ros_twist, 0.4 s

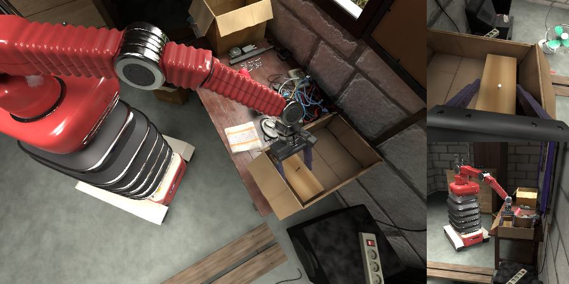R 849 127 50, 43 -35 -83, -65 -76 -1, 101. Camera 696 -145 791, -22 36 -91, 93 36 -9

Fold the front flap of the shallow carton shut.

twist: {linear: {x: -0.002, y: 0.000, z: 0.015}, angular: {x: 0.00, y: 0.00, z: 0.00}}
gripper: {position: 0.101}
